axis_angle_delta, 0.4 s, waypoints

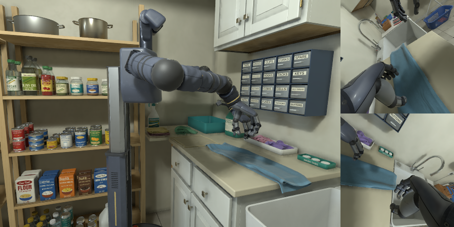R 525 -251 1102, 0 0 -100, 100 6 -1, 31, tips 15 24 124, 21 70 125, 4 70 125, -13 70 122, -28 72 109. L 573 -4 1031, 0 0 -100, -57 82 0, 63, tips 14 -8 124, 21 -85 125, 4 -86 126, -12 -86 122, -27 -87 109. Base. Camera 288 -1078 1286, -9 99 -13, 100 10 1

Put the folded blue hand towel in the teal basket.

right position: 0.0 0.0 0.0; gripper: 3.1; thumb: 0.0 0.0 0.0; index: 0.0 0.0 0.0; middle: 0.0 0.0 0.0; ring: 0.0 0.0 0.0; little: 0.0 0.1 0.0
left position: 3.1 -4.7 -6.7; rotation: -0.04 -0.06 -1.00 6.7; thumb: 0.0 0.0 0.0; index: 0.0 0.0 0.0; middle: 0.0 0.0 0.0; ring: 0.0 0.0 0.0; little: 0.0 0.0 0.0
base: 0.0 0.0 0.0
